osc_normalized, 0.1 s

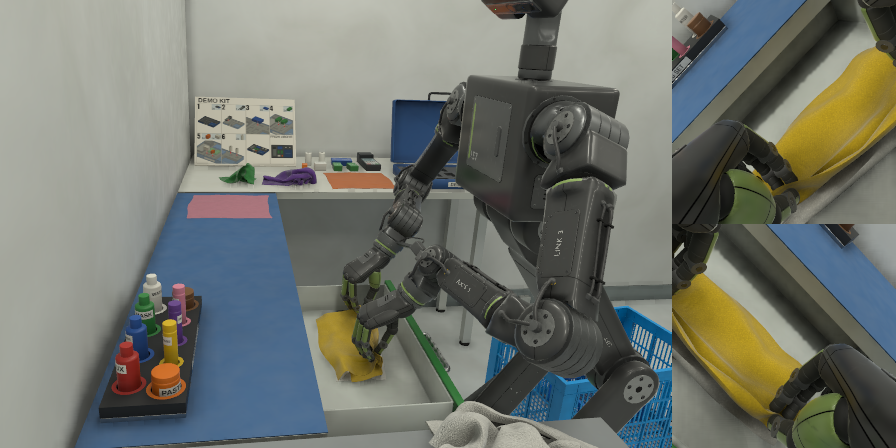R 301 -105 742, -1 0 -100, 98 19 -1, 0, tips 15 39 123, 20 54 125, 4 54 125, -13 50 122, -27 52 109. L 311 72 740, 1 0 -100, -98 22 -1, 1, tips 16 -41 122, 21 -56 125, 4 -57 125, -13 -54 121, -28 -56 109. Base. Camera 576 995 1321, -18 -93 -32, -98 17 5

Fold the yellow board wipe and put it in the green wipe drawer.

[0.000, 0.000, 0.000, 0.000, 0.000, 0.000, 0.68, -0.003, -0.031, 0.006, -0.002, 0.027, 0.000, 0.000, 0.024, 0.000, 0.000, 0.029, 0.000, 0.002, 0.024, -0.002, 0.000, 0.000, 0.000, 0.000, 0.000, 0.000, 0.67, -0.003, 0.030, 0.004, 0.000, -0.019, 0.004, 0.000, -0.017, 0.003, 0.000, -0.024, 0.000, 0.000, -0.020, 0.000, 0.000, 0.000, 0.000]
